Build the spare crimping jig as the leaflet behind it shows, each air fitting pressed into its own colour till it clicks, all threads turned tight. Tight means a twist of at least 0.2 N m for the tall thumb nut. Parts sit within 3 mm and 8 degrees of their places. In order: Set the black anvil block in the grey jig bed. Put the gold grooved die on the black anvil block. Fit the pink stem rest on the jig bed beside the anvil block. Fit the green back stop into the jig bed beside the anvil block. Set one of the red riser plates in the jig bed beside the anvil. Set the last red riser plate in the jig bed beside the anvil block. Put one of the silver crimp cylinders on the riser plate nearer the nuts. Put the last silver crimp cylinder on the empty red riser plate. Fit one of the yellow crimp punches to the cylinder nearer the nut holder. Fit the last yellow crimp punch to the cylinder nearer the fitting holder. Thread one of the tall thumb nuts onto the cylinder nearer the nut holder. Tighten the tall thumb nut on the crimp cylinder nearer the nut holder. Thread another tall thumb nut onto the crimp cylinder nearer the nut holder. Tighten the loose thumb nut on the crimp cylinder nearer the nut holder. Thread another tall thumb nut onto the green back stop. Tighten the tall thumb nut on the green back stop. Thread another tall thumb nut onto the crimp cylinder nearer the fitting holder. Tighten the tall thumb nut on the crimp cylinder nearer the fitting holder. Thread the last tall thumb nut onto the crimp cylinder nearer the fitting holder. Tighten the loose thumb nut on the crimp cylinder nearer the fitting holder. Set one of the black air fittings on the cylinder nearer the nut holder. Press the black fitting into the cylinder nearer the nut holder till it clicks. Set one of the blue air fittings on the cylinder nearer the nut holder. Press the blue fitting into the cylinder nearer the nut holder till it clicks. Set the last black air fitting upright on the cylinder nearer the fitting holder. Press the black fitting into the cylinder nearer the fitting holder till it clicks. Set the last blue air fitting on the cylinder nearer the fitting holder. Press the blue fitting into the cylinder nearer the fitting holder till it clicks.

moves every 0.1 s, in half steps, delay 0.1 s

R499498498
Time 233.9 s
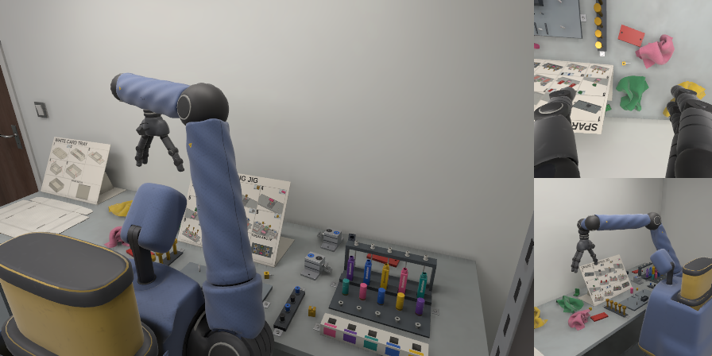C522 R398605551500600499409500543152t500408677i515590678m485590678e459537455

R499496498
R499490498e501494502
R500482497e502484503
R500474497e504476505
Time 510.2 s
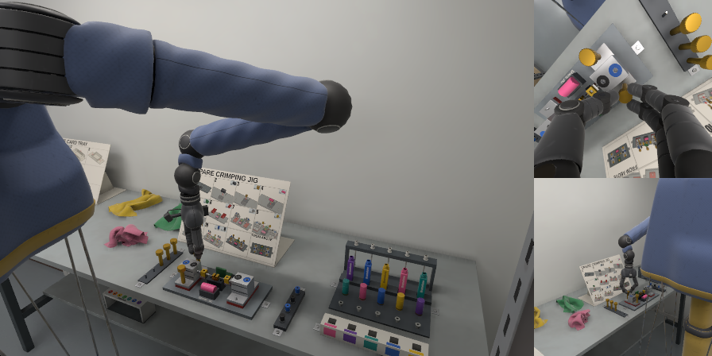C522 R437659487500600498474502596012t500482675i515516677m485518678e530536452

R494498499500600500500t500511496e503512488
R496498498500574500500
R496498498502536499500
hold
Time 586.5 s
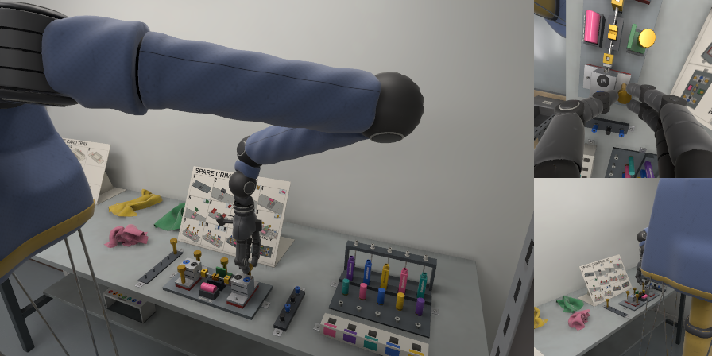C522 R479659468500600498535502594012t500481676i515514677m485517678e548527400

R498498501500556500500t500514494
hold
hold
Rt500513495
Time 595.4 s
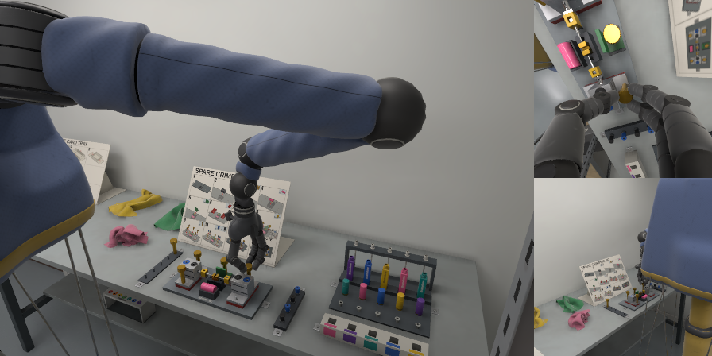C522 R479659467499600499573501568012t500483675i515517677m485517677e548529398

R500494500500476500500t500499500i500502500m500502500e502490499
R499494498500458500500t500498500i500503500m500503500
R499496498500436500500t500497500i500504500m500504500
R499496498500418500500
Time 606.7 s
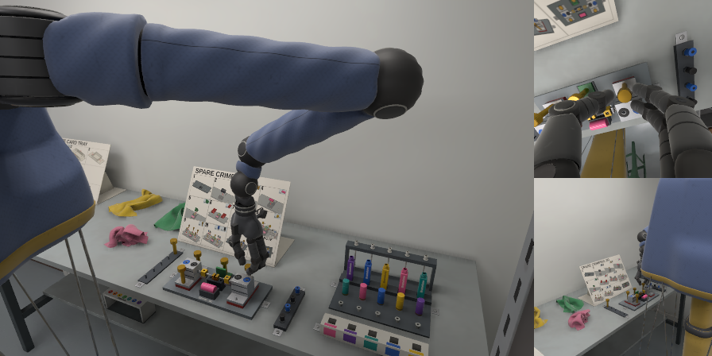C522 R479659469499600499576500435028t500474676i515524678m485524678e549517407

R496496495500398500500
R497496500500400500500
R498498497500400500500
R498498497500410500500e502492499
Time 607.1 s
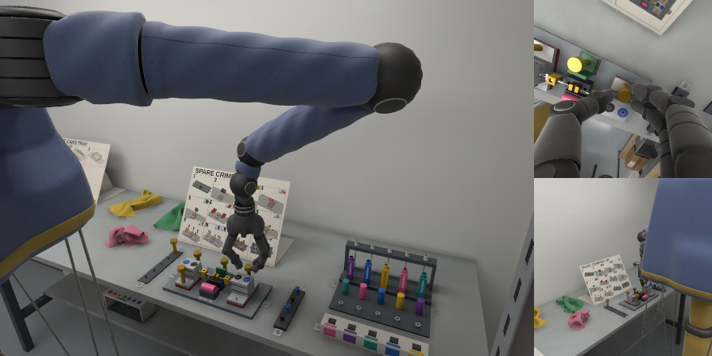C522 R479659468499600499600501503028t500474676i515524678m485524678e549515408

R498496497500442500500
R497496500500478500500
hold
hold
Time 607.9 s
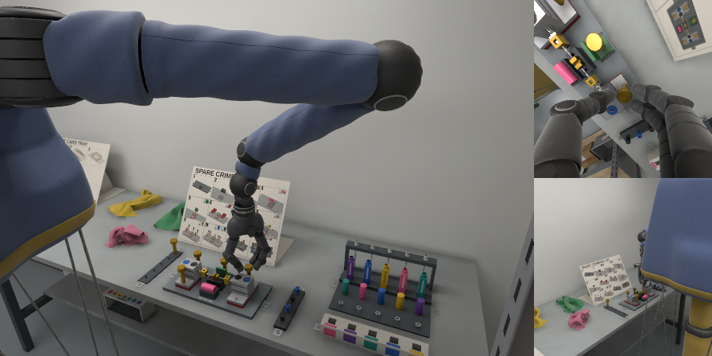C522 R479659468499600499590501543022t500477676i515522678m485522678e549514409

R497496500500536500500t500509497i500493498m500493498
R497498500500558500500t500502500i500498500m500498500
R497498500500578500500t500510497i500492498m500492498e498506494
R498498501500592500500t500519491i500486494m500484494
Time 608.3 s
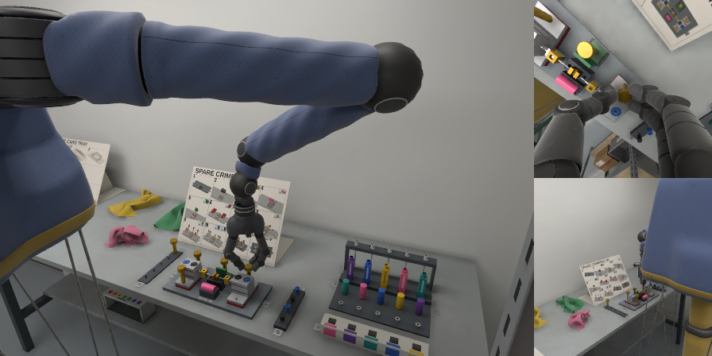C522 R479659468499600499598501519015t500481676i515518677m485519678e549515408

R497498502500598500500t500525487i500481492m500480491
R498498501500600500500t500520490i500485494m500484493e500510490
R500498503500600500500t500518492i500487495m500485494
R500496503500602500500t500517493i500488496
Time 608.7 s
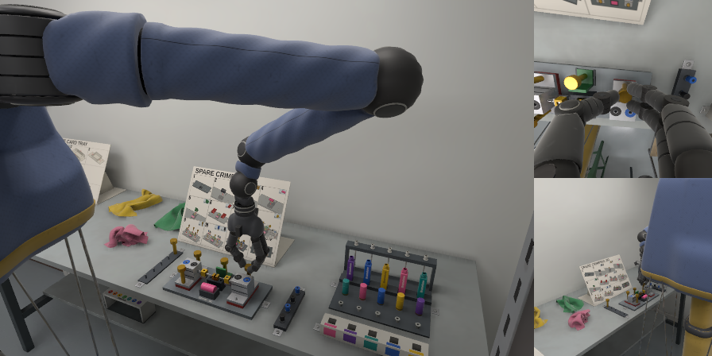C522 R479659469499600500588501452011t500483675i515516677m485517677e549517407

R500498500500600500500e500508487
R500498500500600500500m500486495
R500498500500600500500t500516494i500489496
R500498500498600501500t500515494m500487495e498508491
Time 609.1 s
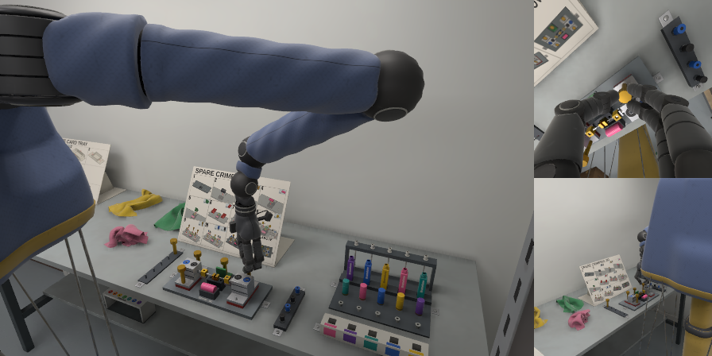C522 R479659469499600500534500406011t500483675i515516677m485517677e549519405

R500498500498600501500t500514495i500490497m500488496
R500498500500600500500t500512495i500491497m500489496
R500498497499602498500t500511496i500492497
R500498497499602498500t500509496i500493497m500491496e501504492
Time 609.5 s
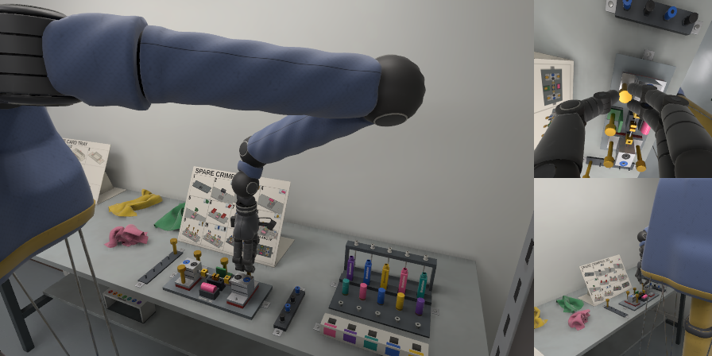C522 R480659469499600499463499407012t500483676i515516677m485518678e549521403

R500498497500600500500t500508497i500494498m500492497
R499498498500600500500
R498498497500602500500m500490497
R498498497500600500500i500493498e500508487
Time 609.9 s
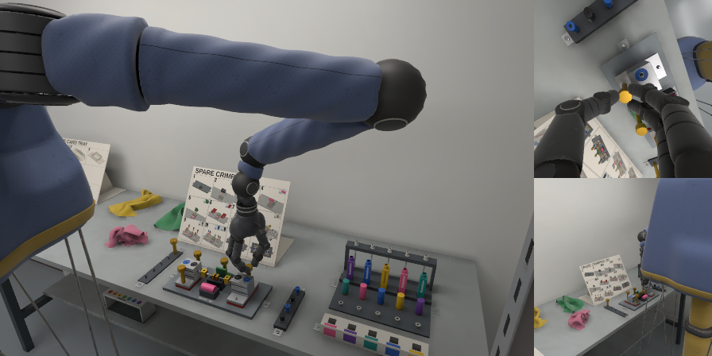C522 R480659468499600499410499456012t500483676i515517677m485518678e549522402

R498498497500600500500
R499498498500600500500e500504490
R498498497500600500500
R498498497500600500500
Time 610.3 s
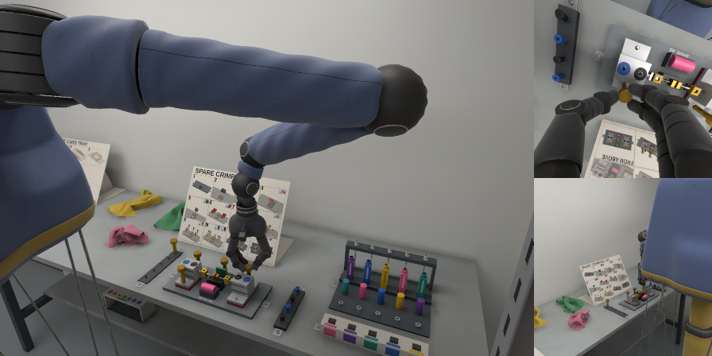C522 R480659468499600499404499527012t500483676i515517678m485518678e549524400

R496498498500600500500t500507498i500494498m500492497e500506487
R497498500500600500500t500506498
R497498500500600500500i500495498
R497498500500602500500t500506498m500493498e500506490
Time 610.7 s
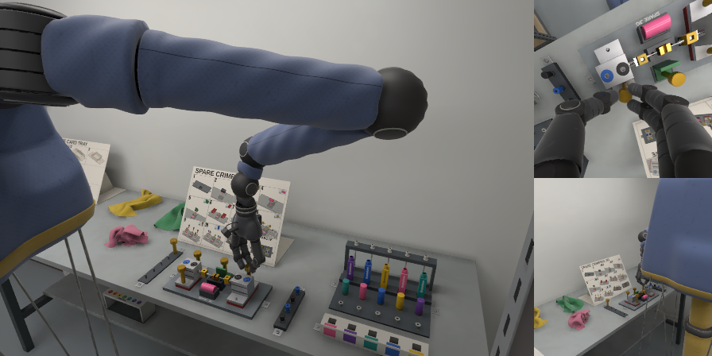C522 R480659467499600499446500584013t500482676i515517678m485518678e548525399

R497498500500600500500t500505498i500496499m500494498
R497498500500600500500
R497498500500600500500i500497499e498506491
R497498500499602498500
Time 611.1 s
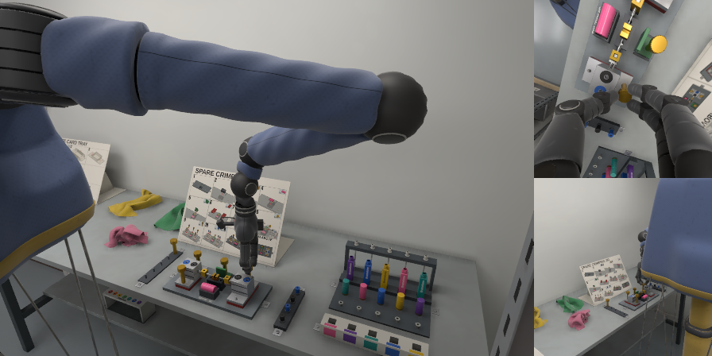C522 R479659467499600499515501599013t500481676i515516678m485518678e548527398

R497498500499598498500
R497498500500568500500
R499498498502530499500
hold
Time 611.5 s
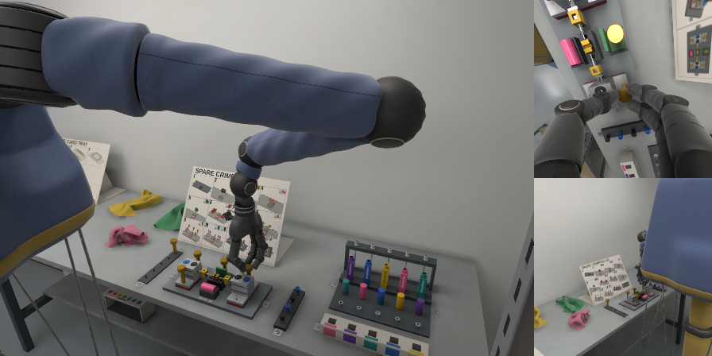C522 R479659468499600499572502570013t500481676i515516678m485518678e548529398

hold
R499498498500492500500m500495498
R502496499500484500500t500502499i500499499m500498499
R502496499500468500500t500499500i500501500m500501500e502490496
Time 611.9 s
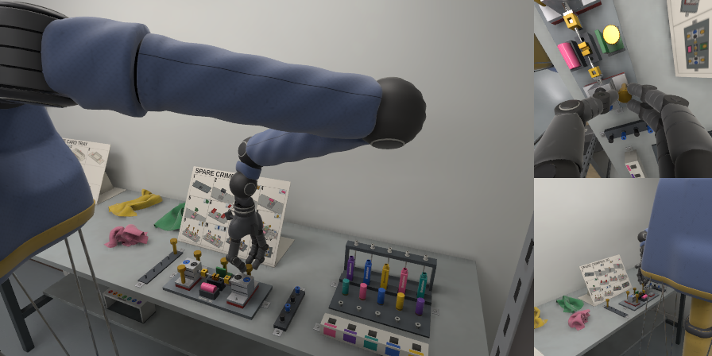C522 R479659468499600499573501569013t500481676i515516678m485518678e548529398

R500498497500450500500t500498500i500502500m500502500
R500498497500428500500t500497500i500503500m500504500
R500498497502410499500t500497500i500504500m500505500e500492497
R499496498502402499500t500496500i500506500m500505500
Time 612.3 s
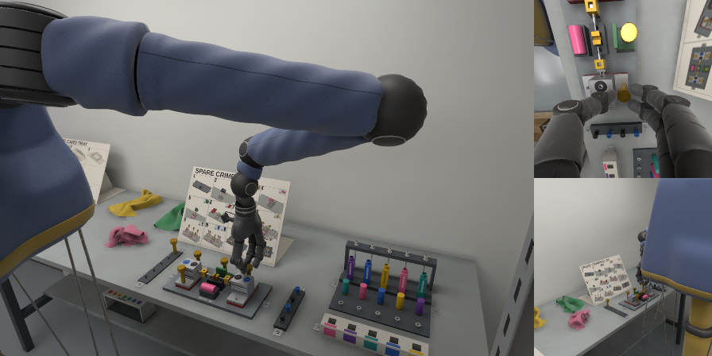C522 R479659468499600499546501589018t500478676i515519678m485519678e548528398

R499496498500400500500i500506500
R499498498499402498500i500504500
R500498500502402499500i500501500e500488503
R498498501500402500500
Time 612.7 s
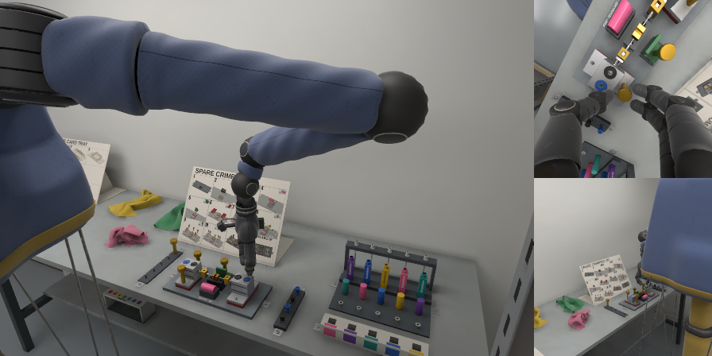C522 R480659467499600499477501597027t500475676i515525678m485524678e548527398

R498496501500402500500
R498496501500404500500
R498496501502404499500e502492499
R498498501502404499500
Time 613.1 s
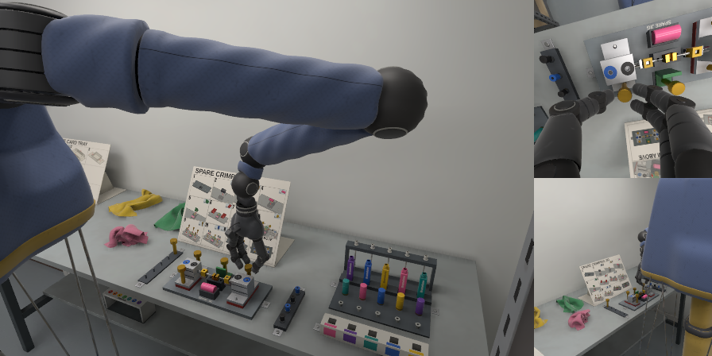C522 R480659468499600499419500559027t500474676i515525678m485524678e549525399

R498498501500402500500
R498496501500402500500e500492503
R497496502500400500500
R496498501502400499500
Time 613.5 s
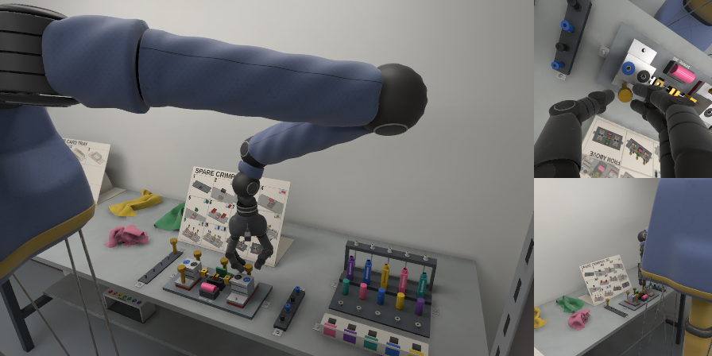C522 R481659468499600499400499492027t500474676i515524678m485524678e549523401

R496498501502398499500e500492503
R496498501500398500500
R494496502500398500500
R494498499500400500500e501490504
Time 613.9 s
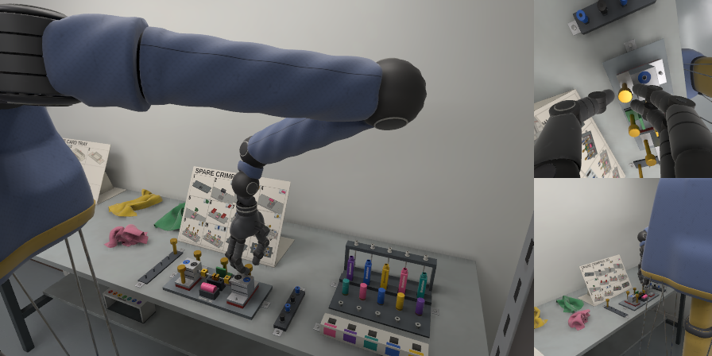C522 R480659469499600499431499427027t500474676i515524678m485524678e549521403

R496498498502398499500
R497496500502398499500
R494496499500400500500e499492506
R494496499500400500500
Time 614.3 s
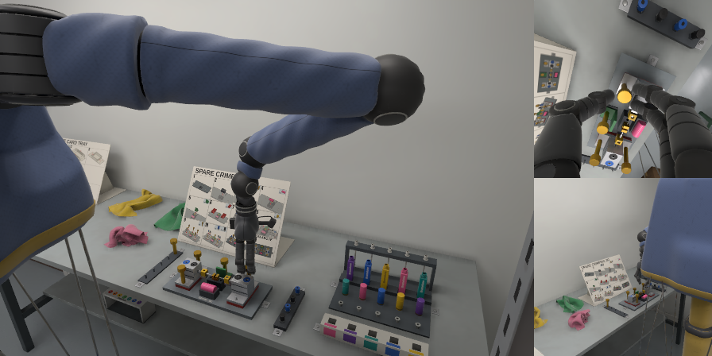C522 R480659469499600499498499400027t500474676i515524678m485524678e549520404

R494498499502400499500
R495498496502398499500e500490503
R496498498500400500500
R496496498500400500500
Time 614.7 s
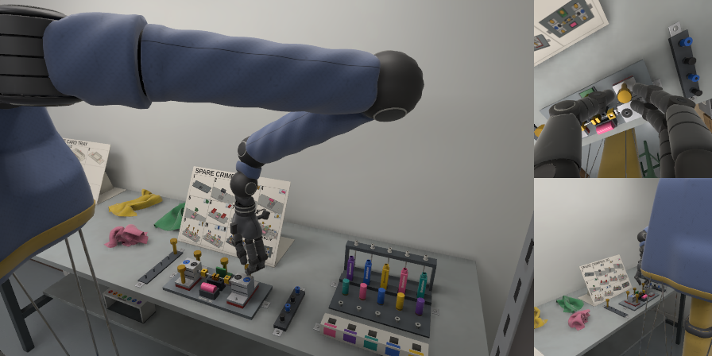C522 R479659468499600499566500424027t500474676i515524678m485524678e549518406

R496498498500400500500
R498496497500398500500e500492500
R498496497500400500500
R498496497502402499500e501484502
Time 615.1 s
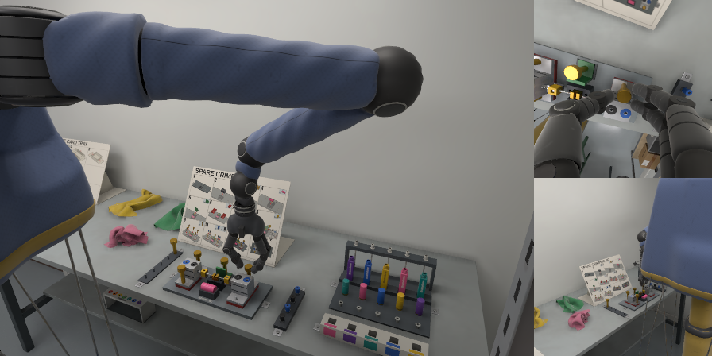C522 R479659468499600499599501488027t500474676i515524678m485524678e549516408

R498498497502414499500
R497498500500450500500
R497498500
hold
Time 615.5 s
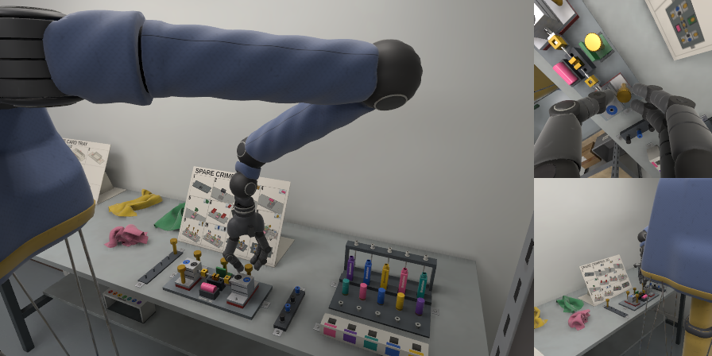C522 R479659468499600499590501544027t500474676i515524678m485524678e549514409

hold
R496496498500504500500t500504500i500496500m500496500
R496496498500506500500
R496496498500508500500t500504500m500496500
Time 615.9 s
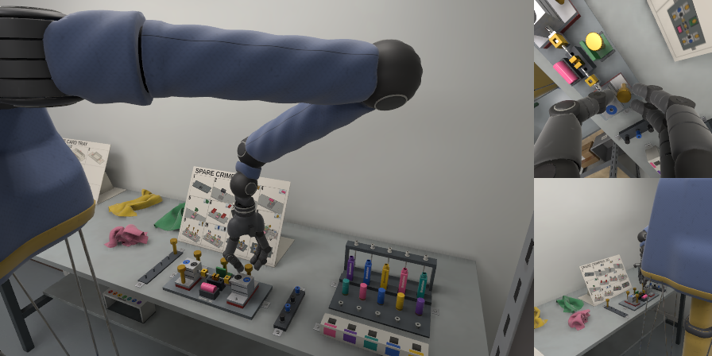C522 R479659468499600499590501544026t500475676i515524678m485524678e549514409

R497498500500516500500t500504500i500496500m500496500
R497498500499536498500t500504500i500496500m500496500
R498498501499558498500t500504500m500496500
R497496502500580500500t500501500i500501500m500501500e501506489
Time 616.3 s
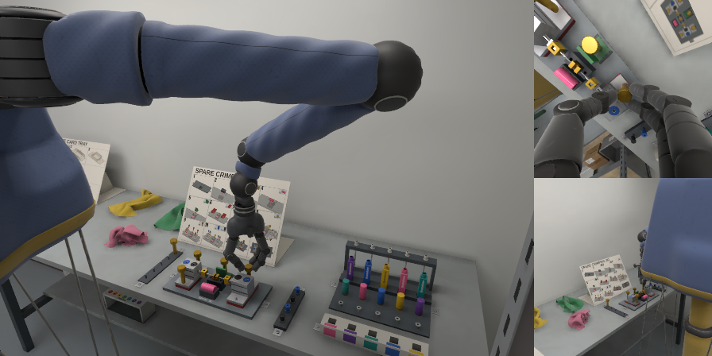C522 R479659468499600499595501531017t500480676i515519678m485519678e549515409

R496498501500592500500t500510496i500494498m500492497
R498498501500598500500t500520491i500486495m500485494
R498498501500600500500t500527486i500479491m500478490e500510487
R500496503500602500500m500480492
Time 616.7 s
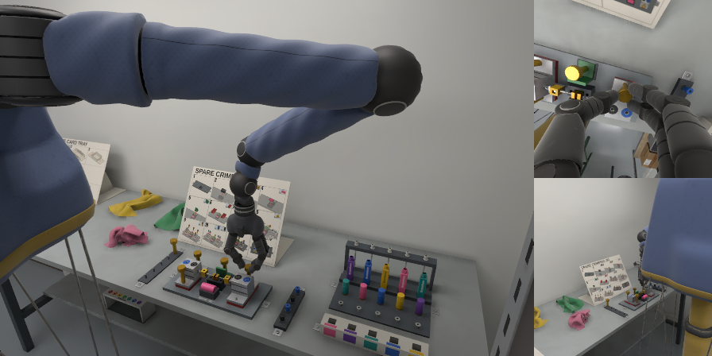C522 R479659468499600499595501469013t500482676i515517677m485517677e549517407

R500496503499600498500t500527487i500480492
R501496502499600498500t500526487e500510490
R501496502499600498500m500481492
R502496499502602499500e500502487
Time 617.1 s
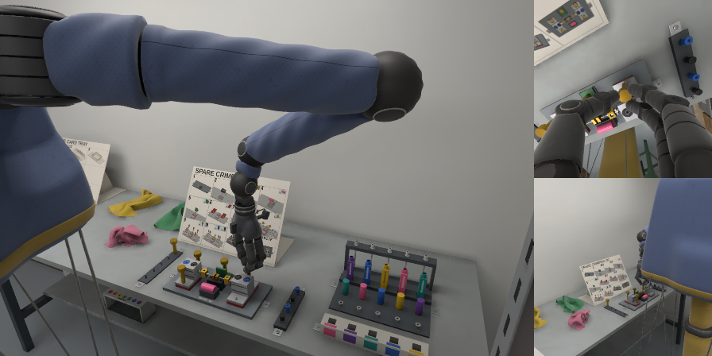C522 R479659469499600499550499414011t500483676i515516677m485516677e549519406

R502496499502602499500
R502498499500600500500
R502496499500600500500
R500496497500600500500e500504487
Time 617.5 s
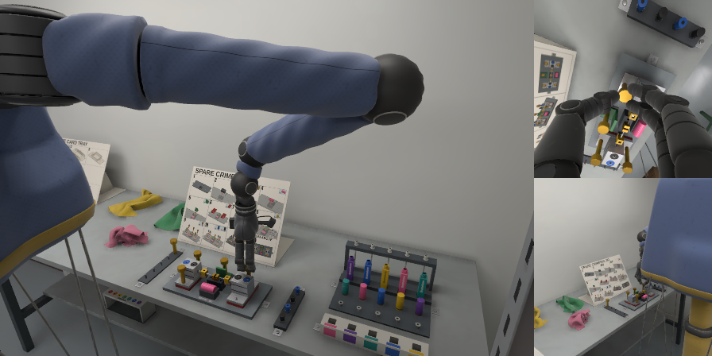C522 R480659469499600499479499402011t500483675i515516677m485516677e549520404

R500498497500600500500
R500498497500602500500
R499498498499600498500
R497498500500602500500i500482492m500478490e500506493
